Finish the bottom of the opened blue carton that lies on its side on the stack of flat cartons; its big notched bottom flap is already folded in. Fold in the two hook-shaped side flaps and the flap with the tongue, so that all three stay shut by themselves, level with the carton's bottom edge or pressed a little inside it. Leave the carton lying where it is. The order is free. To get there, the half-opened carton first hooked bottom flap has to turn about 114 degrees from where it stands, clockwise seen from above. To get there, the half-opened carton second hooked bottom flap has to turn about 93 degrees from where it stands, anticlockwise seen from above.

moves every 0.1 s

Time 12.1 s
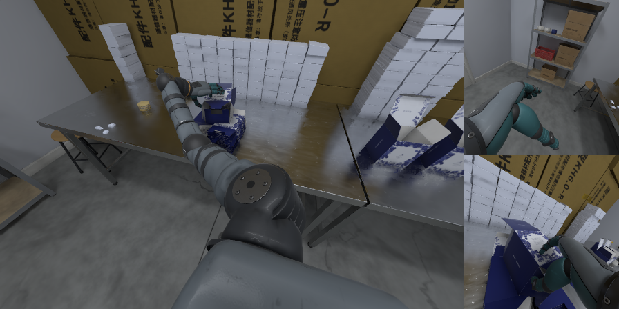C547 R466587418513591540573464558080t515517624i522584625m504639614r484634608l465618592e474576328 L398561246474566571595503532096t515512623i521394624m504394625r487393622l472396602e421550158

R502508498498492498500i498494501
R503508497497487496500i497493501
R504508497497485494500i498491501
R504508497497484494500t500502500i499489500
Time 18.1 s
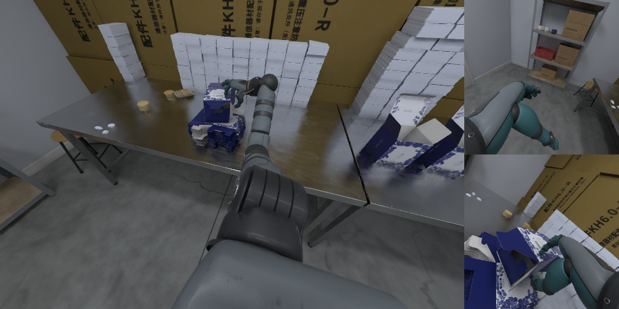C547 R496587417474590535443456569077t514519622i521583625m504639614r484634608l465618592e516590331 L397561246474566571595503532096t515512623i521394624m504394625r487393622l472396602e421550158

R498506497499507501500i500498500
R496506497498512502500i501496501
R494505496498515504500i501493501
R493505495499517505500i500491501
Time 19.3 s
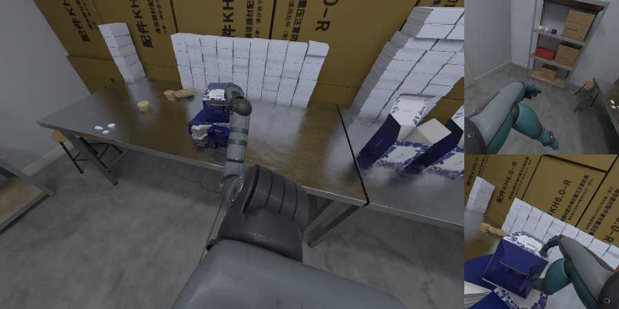C547 R490589415477578558501441581076t516520622i521584625m504639614r484634608l465618592e498606316 L397561246474566571595503532096t515512623i521394624m504394625r487393622l472396602e421550158

R496507499507510508500t500501499i501493500
R497507499508509508500
R497507499508508507500
R497507499509508507500
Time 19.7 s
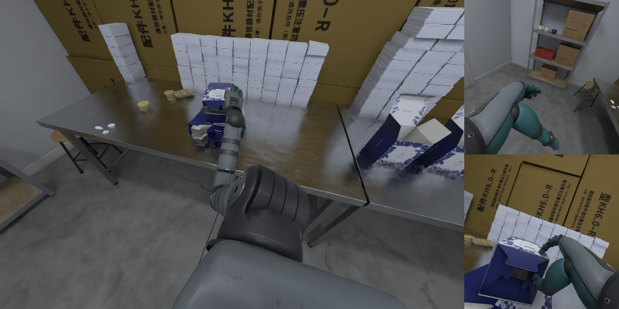C547 R489590415477565572521431569075t516521621i522583625m504639614r484634608l465618592e490609308 L397561246474566571595503532096t515512623i521394624m504394625r487393622l472396602e421550158

R497507499510508507500
R497507500510508507500
R497507500511507507500
R496507500512506506500
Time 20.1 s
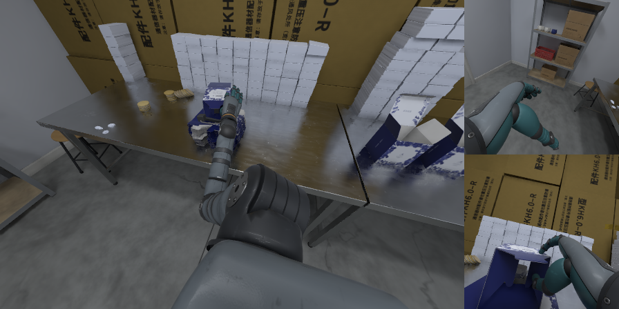C547 R488592416480549585535423553075t516521621i522583625m504639614r484634608l465618592e484610301 L398561246474566571595503532096t515512623i521394624m504394625r487393622l472396602e421550158

R497506501512507505500
R497506502512507505500
R497506501511506504500
R497505501511505503500
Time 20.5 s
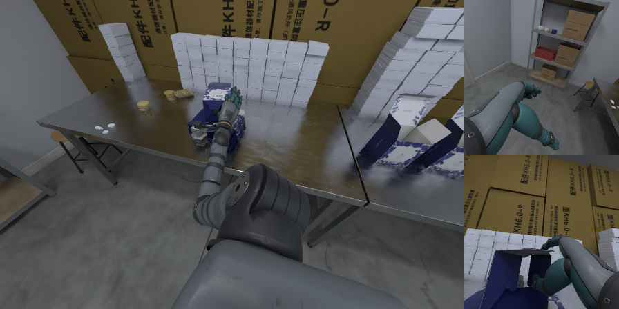C547 R487592417486531594544417534075t516521621i523584625m504639614r484634608l465618592e480609299 L398561246474566571595503532096t515512623i521394624m504394625r487393622l472396602e421550158

R497505501510505503500
R498505501509505503500
R498504501509505502500
R498504502508504502500
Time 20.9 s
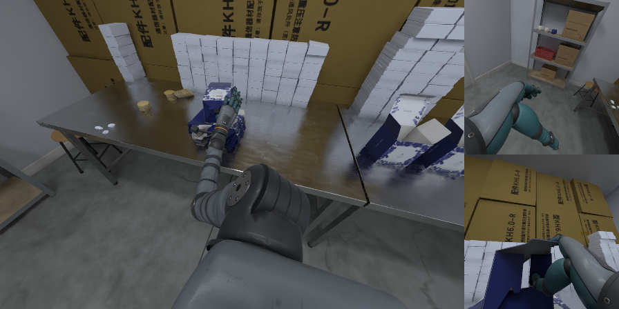C547 R487593418492518598549415519075t516521621i523584625m504639614r484634608l465618592e478607301 L398561246474566571595503532096t515512623i521394624m504394625r487393622l472396602e421550158

R499502501502501501500
R501500499495497500500
R502499497489494498500
R502498496487493497500
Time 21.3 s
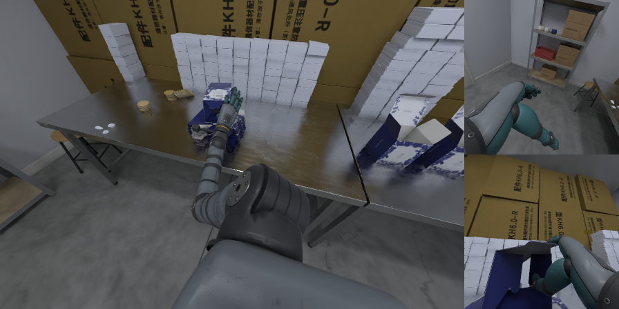C547 R487593417489525596547416527076t516521621i523584625m504639614r484634608l465618592e479608300 L398561246474566571595503532096t515512623i521394624m504394625r487393622l472396602e421550158

R502496496486493497500t499500500i498497500
R502493497485492497500i497495501
R504489493486493496500i496493501
R506485486489494494500i497491501
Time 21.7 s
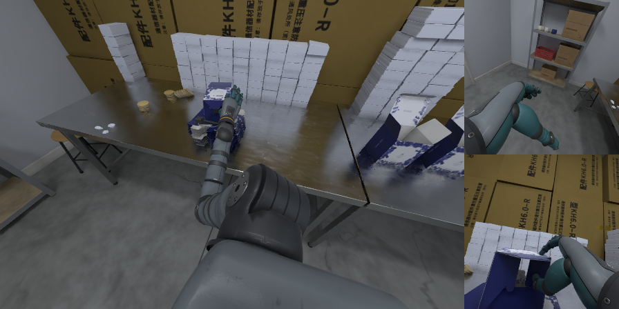C547 R488591415482543588539421547074t515521621i520582626m504639614r484634608l465618592e481609299 L398561246474566571595503532096t515512623i521394624m504394625r487393622l472396602e421550158

R505482478489495492500i499492500
R504480472488497491500i501498499
R502481472486499491500i502504499
R501483477486499491500i502506500
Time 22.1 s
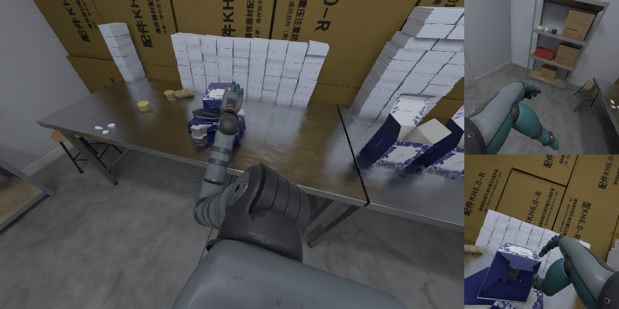C547 R489583403486564576525428565072t515521621i520578625m504639614r484634608l465618592e480609298 L398560246474566571595503532096t515512623i521394624m504394625r487393622l472396602e421550158

R501488485490499494500i501505500
R501495494495500497500
hold
hold
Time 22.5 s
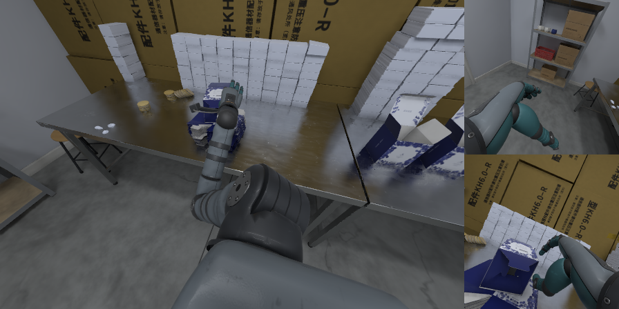C547 R489581401489569571521432570074t515521621i521581625m504639614r484634608l465618592e478607301 L398560246474566571595503532096t515512623i521394624m504394625r487393622l472396602e421550158

R498493498493500497500
R495486497486500494500
R493485504484501493500
R491488514483501494500
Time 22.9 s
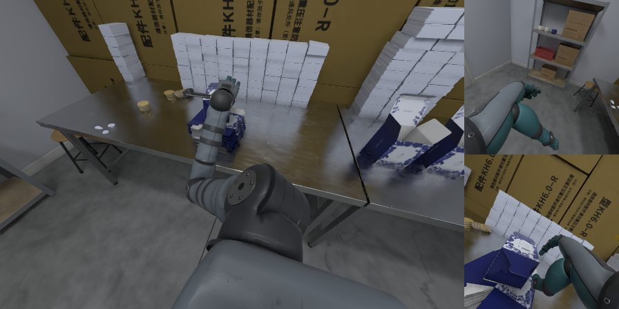C547 R487577402496583556517446582074t515521621i521581625m504639614r484634608l465618592e474599310 L398561246474566571595503532096t515512623i521394624m504394625r487393622l472396602e421550158

R488491524482500495500
R487495532483499496500
R487503534485499497500
R489512531488499498500
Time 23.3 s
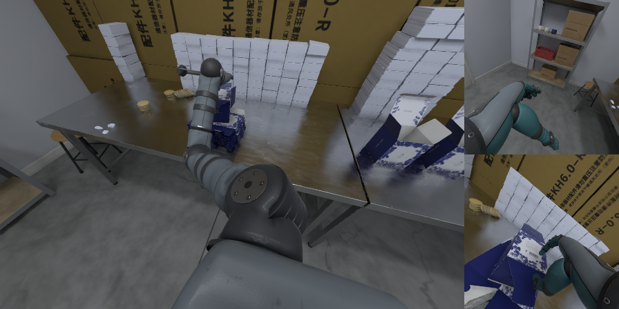C547 R481577415501595532513468594074t515521621i521581625m504639614r484634608l465618592e474583324 L398561246474566571595503532096t515512623i521394624m504394625r487393622l472396602e421550158

R493518518494500499500
R497520505
R499518499
R500514498502500500500
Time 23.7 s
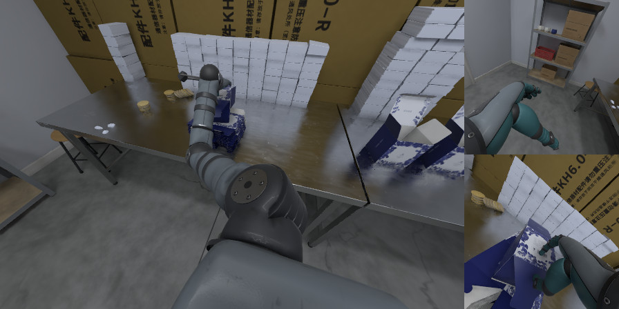C547 R480585418501596529513471595074t515521621i521581625m504639614r484634608l465618592e475582326 L398560246474566571595503532096t515512623i521394624m504394625r487393622l472396602e421550158

R499511498508500500500
R498512498514500500500i501499500
R498513498516500500500t500501499i501497500
R498513498516500499500i501495500
